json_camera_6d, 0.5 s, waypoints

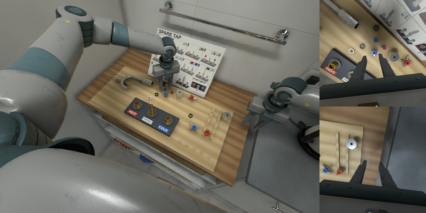R 423 90 688, 0 55 84, 86 42 -28, 42. L 31 -109 838, 0 55 83, 95 -27 18, 42. Base. Head 24 56. Camera 739, 0 -55 -83
{"right": {"position": [0.423, 0.090, 0.688], "rotation": [0.503, -0.723, 0.473, 0.864, 0.419, -0.280], "gripper": 0.042}, "left": {"position": [0.031, -0.109, 0.838], "rotation": [-0.320, -0.789, 0.524, 0.947, -0.266, 0.178], "gripper": 0.042}, "base": [0.000, 0.000, 0.000], "head": [0.423, 0.983]}

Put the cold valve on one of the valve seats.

{"right": {"position": [0.423, 0.090, 0.688], "rotation": [0.503, -0.723, 0.472, 0.864, 0.418, -0.280], "gripper": 0.042}, "left": {"position": [0.037, -0.074, 0.894], "rotation": [-0.384, -0.771, 0.507, 0.923, -0.321, 0.211], "gripper": 0.042}, "base": [0.000, 0.000, 0.000], "head": [0.422, 0.983]}
